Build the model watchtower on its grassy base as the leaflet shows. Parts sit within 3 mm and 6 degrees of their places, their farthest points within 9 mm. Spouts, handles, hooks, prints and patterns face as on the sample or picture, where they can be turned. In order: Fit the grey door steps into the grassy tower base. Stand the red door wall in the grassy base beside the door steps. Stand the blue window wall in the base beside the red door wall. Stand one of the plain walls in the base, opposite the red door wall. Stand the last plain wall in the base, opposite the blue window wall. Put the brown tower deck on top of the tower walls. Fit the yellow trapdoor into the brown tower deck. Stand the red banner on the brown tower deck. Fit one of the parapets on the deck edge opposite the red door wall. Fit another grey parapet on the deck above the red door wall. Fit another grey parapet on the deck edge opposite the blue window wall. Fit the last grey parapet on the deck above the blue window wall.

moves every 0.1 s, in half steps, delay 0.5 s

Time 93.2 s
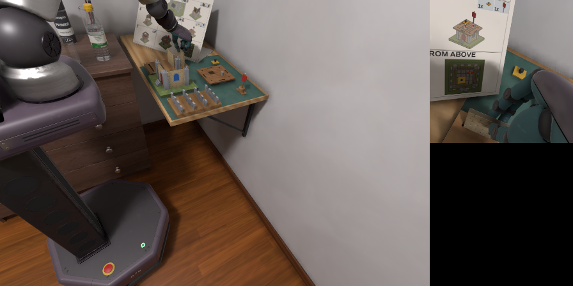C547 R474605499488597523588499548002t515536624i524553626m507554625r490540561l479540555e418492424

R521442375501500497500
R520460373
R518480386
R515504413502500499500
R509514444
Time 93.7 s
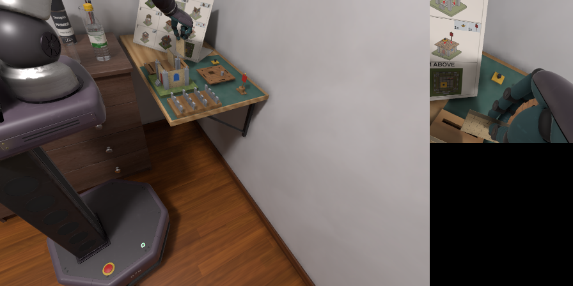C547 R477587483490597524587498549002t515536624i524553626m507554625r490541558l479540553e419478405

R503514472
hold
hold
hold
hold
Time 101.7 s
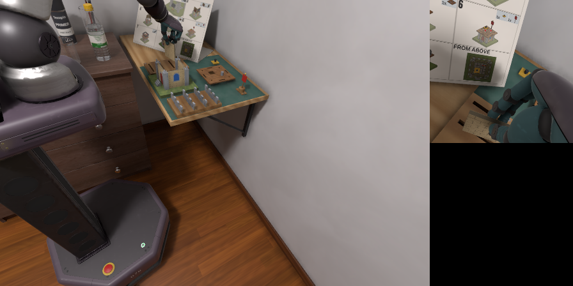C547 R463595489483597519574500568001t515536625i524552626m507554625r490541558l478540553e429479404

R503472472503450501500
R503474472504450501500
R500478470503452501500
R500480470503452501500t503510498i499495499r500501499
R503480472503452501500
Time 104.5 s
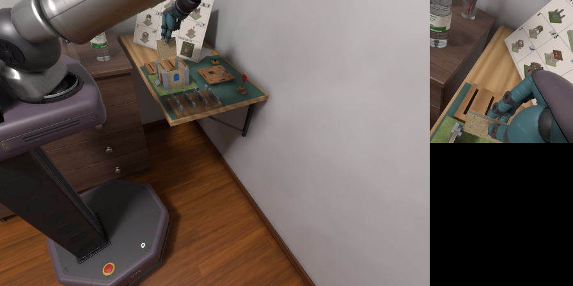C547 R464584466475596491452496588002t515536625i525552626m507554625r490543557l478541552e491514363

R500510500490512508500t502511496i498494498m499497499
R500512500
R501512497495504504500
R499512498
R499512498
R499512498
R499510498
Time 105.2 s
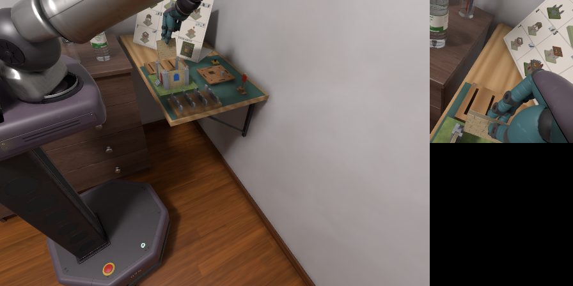C547 R464585466472595489456498590001t515537625i524552626m506554626r490543557l478541552e491513364

hold
R499498498
hold
hold
hold
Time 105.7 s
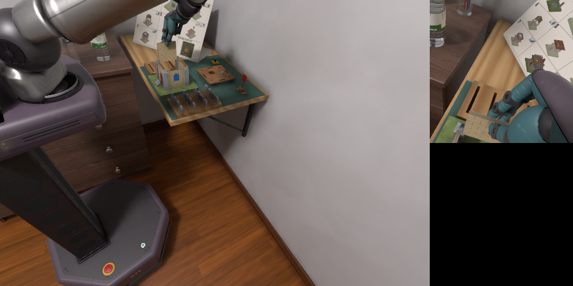C547 R464588466471595487457499590001t515537625i524553626m506554626r490543557l478541552e491514365

hold
hold
R497486499
R497476499
R497476499
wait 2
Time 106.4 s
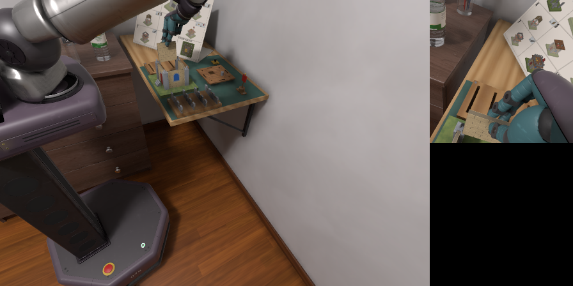C547 R464588466471595487457499590001t516537624i524553627m506555626r490543557l478541552e491514365

hold
Rt501509498m500495498
hold
R501500496503504501500
R503506495510508503500
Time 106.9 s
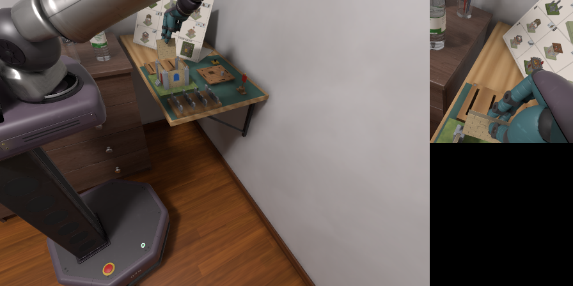C547 R464585466471595487457499590001t516537624i524553627m506555626r490543557l478541552e490513364

R502508493511508502500
R503512495
R499512496
R499512498
R499510498
R499510498
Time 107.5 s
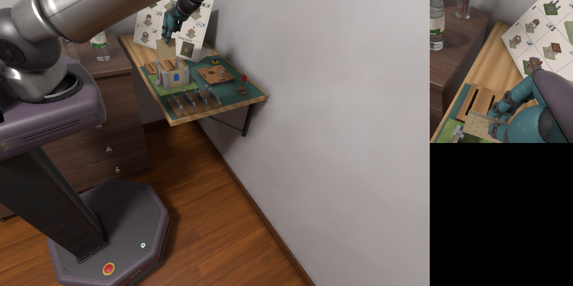C547 R464585466470595491459496591002t515537625i524553626m507555626r490543557l478541552e491514362

R497508499
hold
hold
R499500498
hold
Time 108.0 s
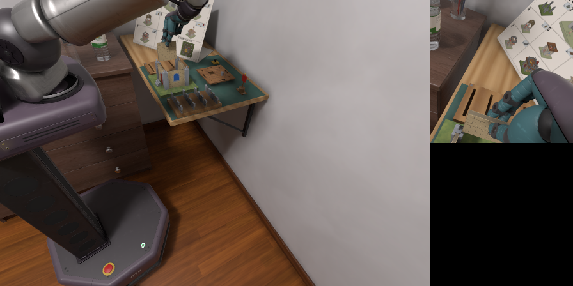C547 R465588466470595493460494592002t515537625i524553626m507555626r490543557l478541552e492515361

hold
R499520498
R497542499
R497564499498500501500
R497572499497500499500
R498572501
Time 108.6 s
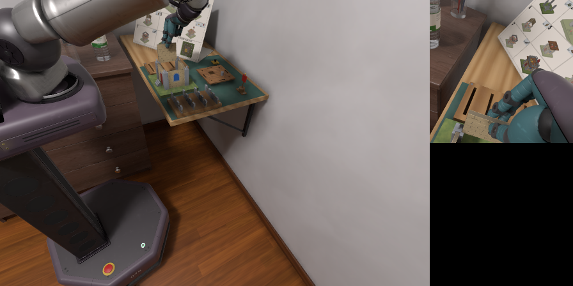C547 R464589466470595493460494592001t515537625i524553626m507555626r490543557l478541552e492516361

R497566499
R499544498
hold
hold
hold
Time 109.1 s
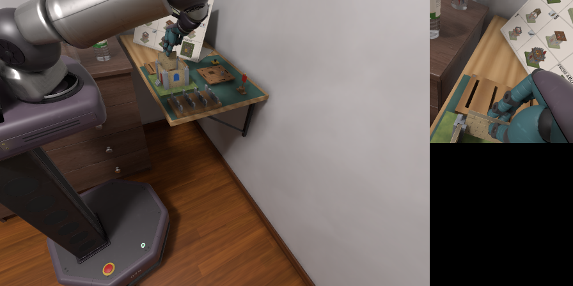C547 R464601466470595492460495592001t515537625i524553626m507555626r490543557l478541552e494521364

hold
Rt501505499i499497499m500497499
R499496498t500499500i500499500m500499500
Rt500498500i500502500m500502500
R499492498t500496500i501507501m500504500
R502478499499500498500t500491499i499513499m500510499r500499502l500500502
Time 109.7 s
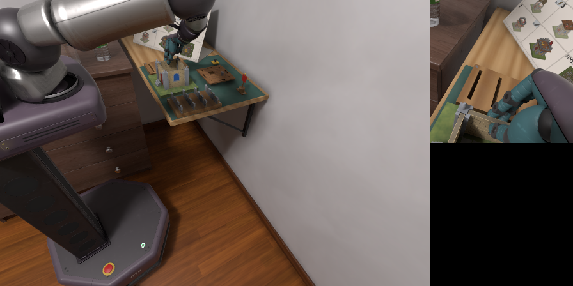C547 R464607466470595492460495592002t515537625i524553626m507555626r490543557l478541552e495524365

R508462504t500480499i500530498m500520499r500497503
R528454514501498496500t500480499i500524498m500521499r500498507l501497503
R551458525502496493500t500486500i500516499l501498503
R576476538502494489500i499503500l501499503e503514527
R592496547504494486500t500499500r500500502l500500502
R601514550503494484500r500500502l500500502
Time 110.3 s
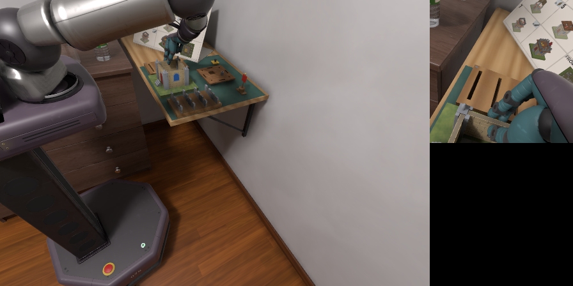C547 R465605466471595492460495592016t515530625i524560627m507562626r490542558l478541553e494522365

R604528551505494484500l500500502
R603538549505494484500
R601546548505492484500l500500501
R596554546504492486500
R589560544504494486500
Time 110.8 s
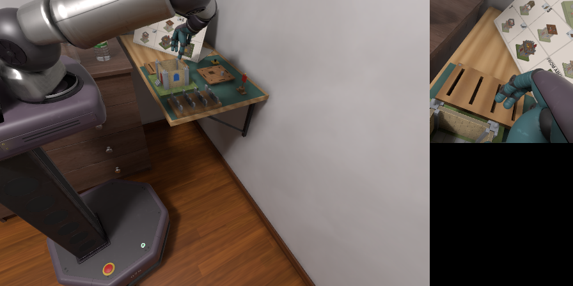C547 R478599473477597493457497590052t515513624i523581626m507580625r490540565l479539557e495525371

R570560533502496489500
R548554522503498490500
R525536511
hold
hold
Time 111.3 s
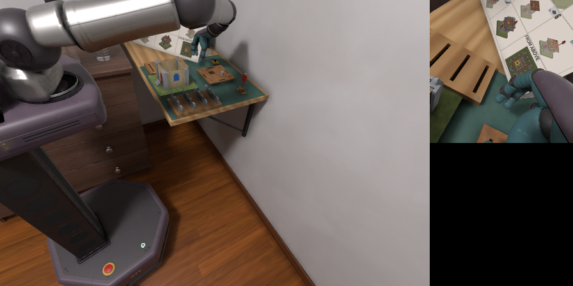C547 R499608483488599495452499588052t515513624i523580626m507580625r490540566l478539559e495536384

hold
hold
R499510498
R499522498
R499530498
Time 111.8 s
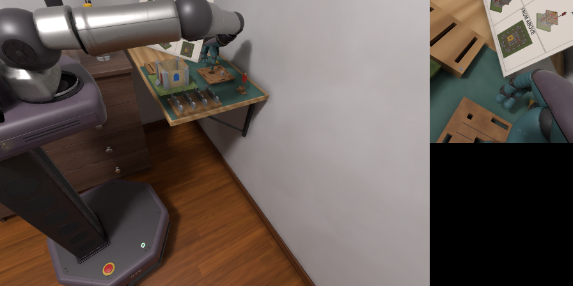C547 R508617488492600496451500587052t515513624i523580626m507580625r490540566l478539559e495542389

R499528498
R499520498
hold
hold
hold
hold
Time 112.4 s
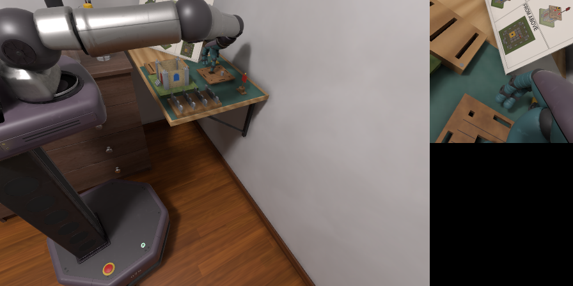C547 R508621488492600496451500587052t515513624i523580626m507580625r490540566l478539559e495545390

R499500498t500505500i500495500m500495500
R499502498
Rt500505500i500495500m500495500
Rt500504500i500494500m500495500
Rt500504500i500494500m500495500
Rt500504500i500494500m500495500
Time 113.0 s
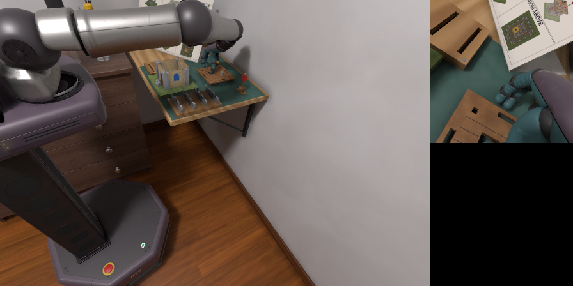C547 R508623488492600496451500587050t515514624i523579626m507579625r490540566l478539559e495546390

Rt500503499i500498499m500499499
Rt500508499i500497499m499498499r500500498l501501499
R497486497t501513498i500496499m499496499r500500497l501501497e502500499
R497464497i500495499m499495499e501488491
R487432492t501512498i499493499m500494498r500500497
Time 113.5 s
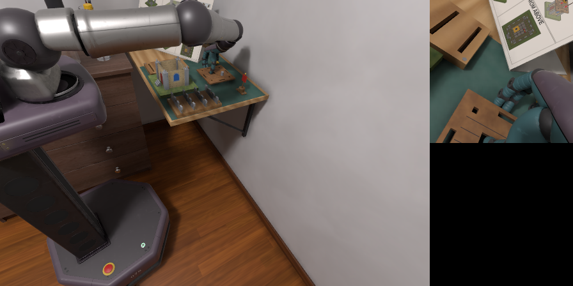C547 R508623488492600496451500587038t515518625i523572626m507572626r490540566l478539559e495546390

R471406484m500493498r500500497l500500498
R449394475t501512498l500500498
R426400464r500500497l500500498
R408418453l500501498
R393438445r500501497l500501498
R383456442e488428439
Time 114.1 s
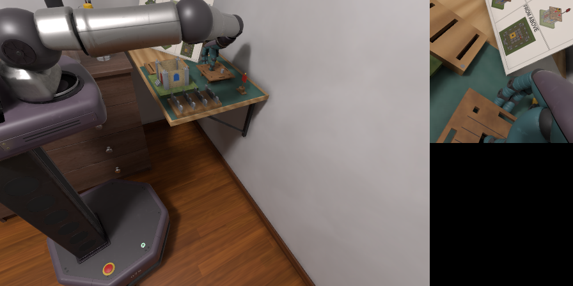C547 R506615487492600496451500587037t515520624i523572626m506572625r490540562l479540556e495541387

R378472440l500501498e485436442
R376486441r499501498e483444451
R376496441
R389506447
R411512456m500495499r500502499
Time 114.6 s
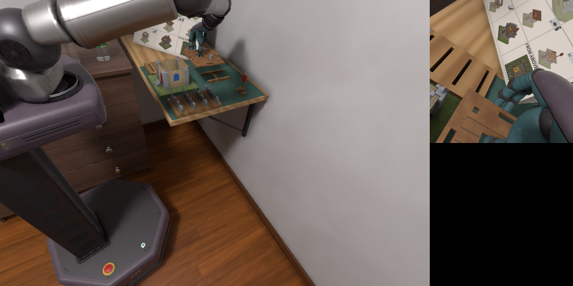C547 R488599478493600496451500587037t515520625i523572626m506572625r491541558l479541553e493522374

R441514469
R468510481
hold
hold
hold
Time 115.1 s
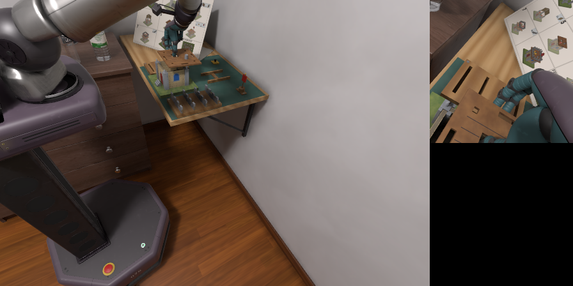C547 R464598467493600496451500587037t515520625i523572626m506572625r490542556l478542551e489511366

hold
R497500499501500496500
R496502499502500487500
R495506497503500484500
R495508497
R499508498
R499508498
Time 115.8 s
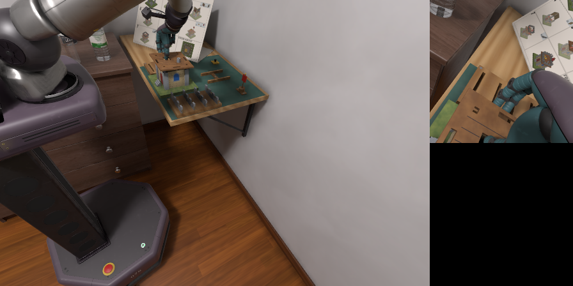C547 R461600465492600496451500587037t515520625i523572626m506572626r490543556l478542551e489510365

R499508498499500498500
R497508499
R497508499
R499508498
R499506498
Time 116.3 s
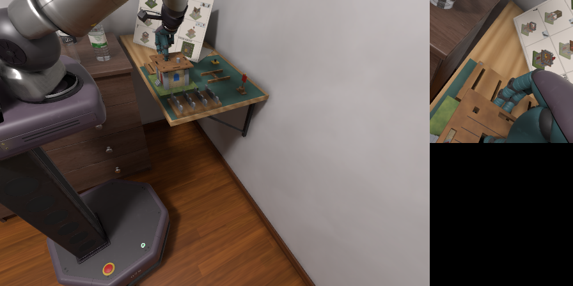C547 R460601465499600497451502587037t515520625i523572626m506572626r490543556l478542551e487507367

R499504498
hold
hold
R499500498t500506499i500497499m500497499
R499498498t501500500i500499500m500499500
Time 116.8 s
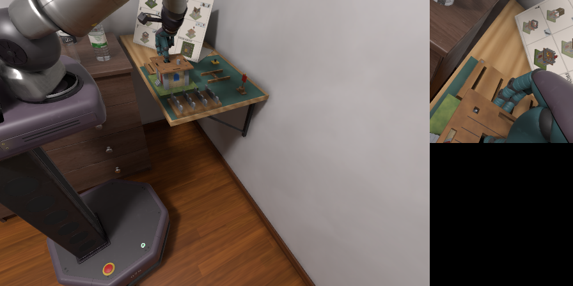C547 R460603465500600497451503587037t515520625i523572626m506572626r490543556l478542551e487507368

Rt500498500i500502500m500502500
Rt500496500i500504500m500505500
Rt500494500i500508500m500508500r500499502l500499501
Rt500495500i500506500m500506500r500496503l500499504
Rt500499500m500503500r500499505l500499503
Rr500499504l501499505
R499490496m500499500r500501505l500500503
R499478492r500499505l500500503
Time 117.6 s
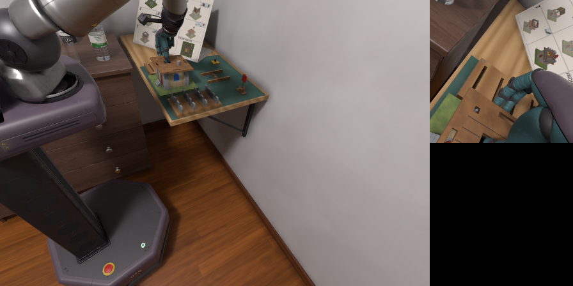C547 R460603465500600497451503587043t515516625i523575625m507575626r490543556l478542551e487507368

R501464477502500499500l500500502
R500454451504500501500r500500502
R501460434r500500501
R500478426504500501500l501500501
R502500438
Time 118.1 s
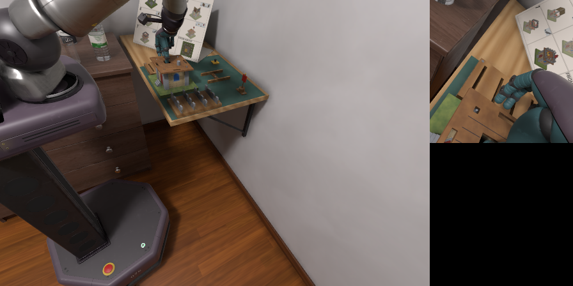C547 R460602465500600497451503587050t515514625i523579626m507579626r490541563l478540557e486506368

R500518458l500499501
R500528475l500499501
R500528487500498500500
R500524494
R499520498
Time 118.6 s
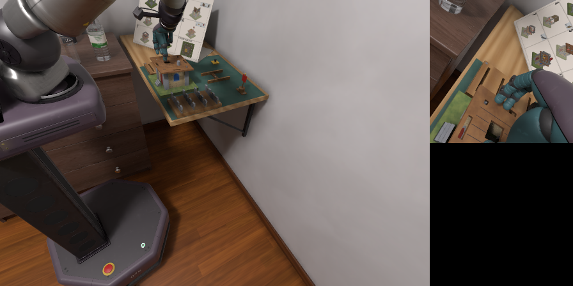C547 R461596454500600500452500587050t515514625i523579626m507579626r490540566l479540559e484503354

R499520498m500501500
Ri500499500
hold
hold
R499494498t500506500i500494500m500495500
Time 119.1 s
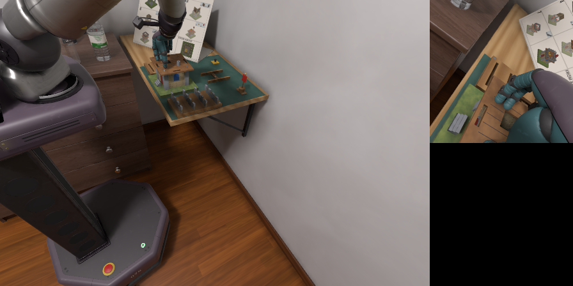C547 R461601451500600501451500587050t515514625i523579625m507579625r490540566l479539560e485505352

R503478503500502500500t500512500i500488500m500488500
R518464521500510500500t500512500i500488500
R536456545500520500500t500502500i500499500m500499500
R559466567500528500500t500506499i500497499m500498499r500500499l500500499
R573482585500536500500t500500499i500499500m500499500r499500500l501500500
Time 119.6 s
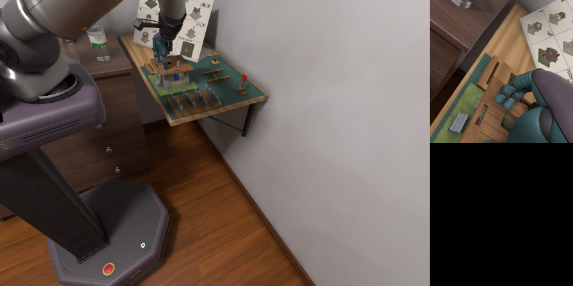C547 R461602451500600500451500587049t515514624i523579625m507578625r490540566l479539560e486505353

R583496594502538499500t500505499i500495499m500495499r500500499l500500499e498500577
R584506598502540499500t501507498i500495499m500495499r500500497l500500498e499504585
R584514598502540499500t500502501i500499501m500499501r500500501l500500501e499510589
R584520598501542497500t500500501i500500501m500500501r500500501l500500501e495512597
R583524596499540498500m500501501r500500502e492518600
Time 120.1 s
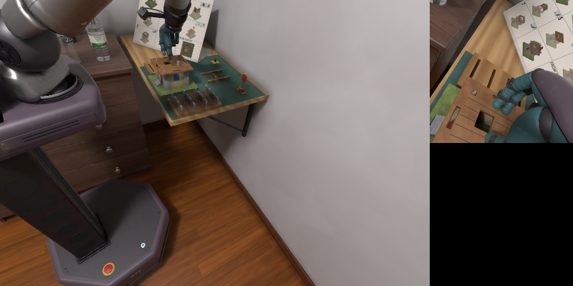C547 R468596458500600500461500592028t515525624i524569625m507569625r490540565l479539559e484502356

R583528596499540498500t500499500
R583530596501540497500
R583534594501540497500
R582538593501540497500
R579544591502540499500
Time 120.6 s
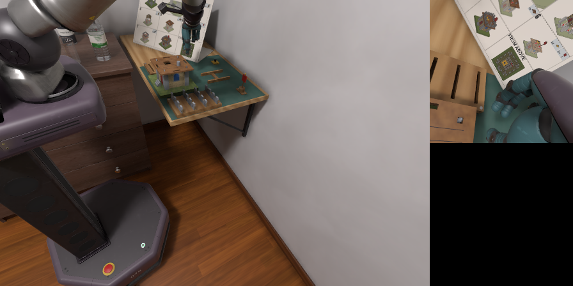C547 R487599481499600500491500600022t515529624i524566626m507566625r490540566l478539560e483504377

R579550589502538499500
R573554585501536497500
R559554569501528497500
R541550547501520497500
R523534524
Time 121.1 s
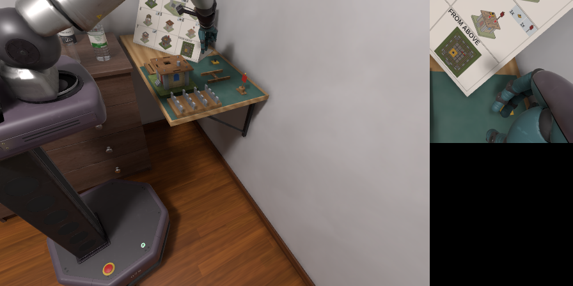C547 R504606501499600500519501598022t515528624i524565626m507566625r490540566l478539560e480512398

R511518509
hold
R501502497500502500500
hold
hold
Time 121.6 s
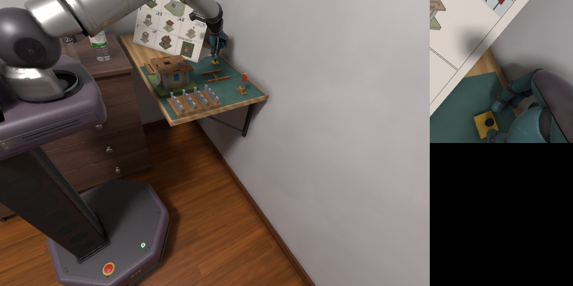C547 R516616514500600500537500593022t515528624i524565626m507566625r490540566l478539560e477526414

hold
R499508496t500504500i500494500m500495500
R501518496
R501526496i500494500m500495500
R501526497t500503500i500494500m500495500
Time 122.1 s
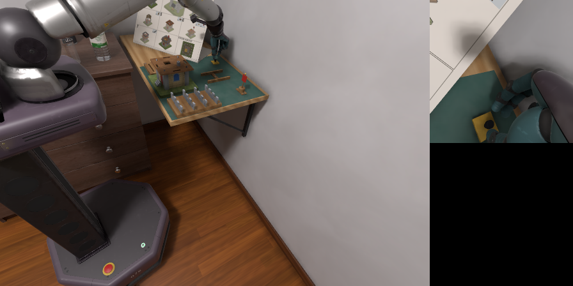C547 R516617515500600500539500592022t515528624i524565626m507566625r490540566l478539560e477527414

R499518498t500503500i500494500m500495500
R499512498t500503501i500494500m500495500
Rt500504501i500494500m500494500
R499502496t500501500i500497500m500499500
R499500496t500505498i499497498m500498498r500500499l501500499
Rt500508497i499497498m499497498r500500497l501500497
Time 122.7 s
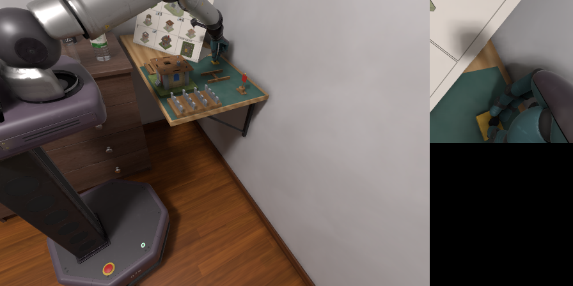C547 R516622514500600500539500592009t515533624i524556626m507558626r490540566l478539560e477530415

Rt501507498i500500499m499498499
Rt501506498i500502499r500500497
Rr500500497l500501498
R499494496i500500499r500501498
R496474495t501504499r500501498l500501498
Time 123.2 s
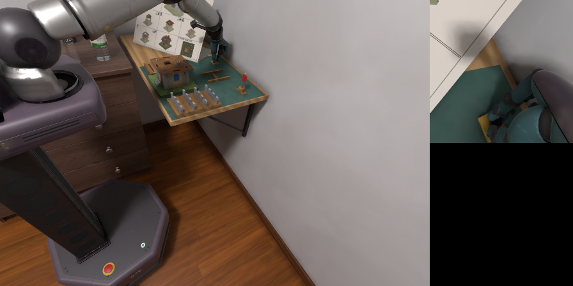C547 R516623514500600500539500592004t515534625i523551626m507555625r490540565l479539559e477530415

R492448488
R475422470
R458410451
R441410431i499497499r500501499l500500499e477382444
R428420419t500505499
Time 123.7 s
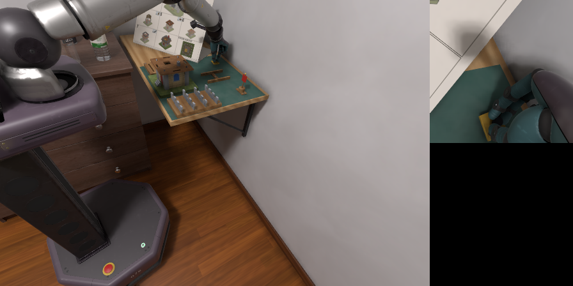C547 R516622514500600500539500592004t515535624i524553626m506555625r490541561l479540555e477529415

R421434411t500506498i499496498m500496498
R415446406498498501500t500507498i499496499r499501499l500501499
R414456402r499501498
R414462400i499497499
R411468399
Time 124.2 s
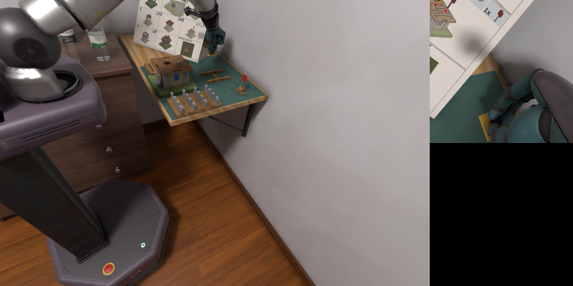C547 R508606505500600500539500592003t515535624i524553625m506555625r490541559l478540554e473509406

R411474399
R408480398500498500500
R408486398
R408494398
R412502403499498503500
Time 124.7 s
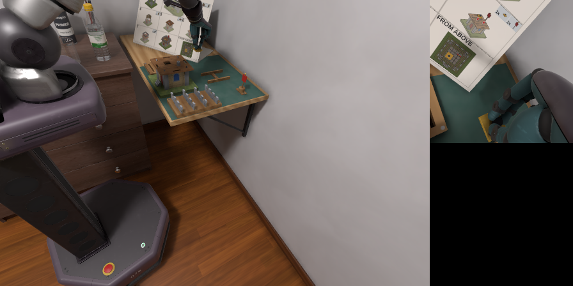C547 R490596485500600500538500593003t515535624i524552625m506555625r490542558l478541553e460488395

R429514421
R450522441
R471518465
hold
hold
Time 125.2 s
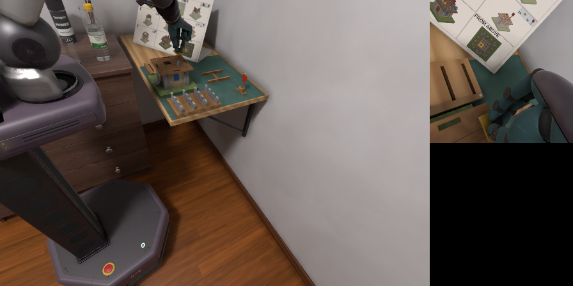C547 R471594465501600500537500593003t515536624i524552625m506555625r490542558l478541553e444475385

hold
hold
R499502496499502498500
R496508495499506496500
R494510496501506496500
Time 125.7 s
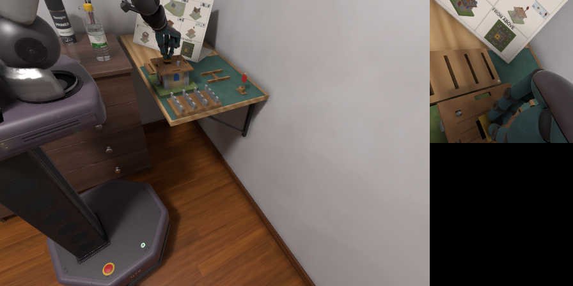C547 R465597458500600500537500593003t515536624i524552625m506555625r490542558l478541553e439473384

R497508497
R499506496
R501508496
R499508496
R499508498
R499506498
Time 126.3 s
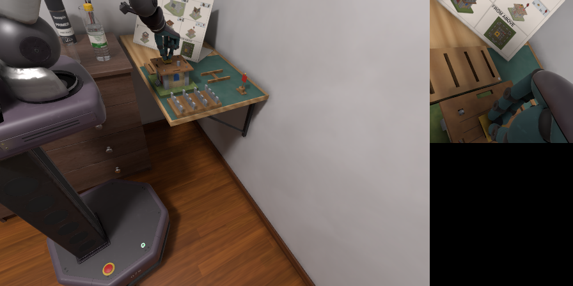C547 R464598458501600500539500592003t515536624i524552625m506555625r490542558l478541553e435473388

hold
hold
Rt501506498l500500499
R499498496500502500500t500502500i500499500m500499500l500500499
R499496496t500499500i500501500m500501500l500500501
